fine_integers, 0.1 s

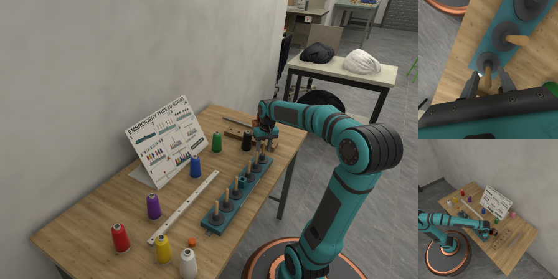R 370 -344 89, 0 0 -100, 77 63 0, 42. Base. Camera 127 733 883, 37 -74 -57, -89 -45 1
37015,-34395,8886,13417,28367,-14,4247,0,0,0

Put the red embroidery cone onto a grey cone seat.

37047,-34248,13973,13422,28377,-7,4246,16,-11,1
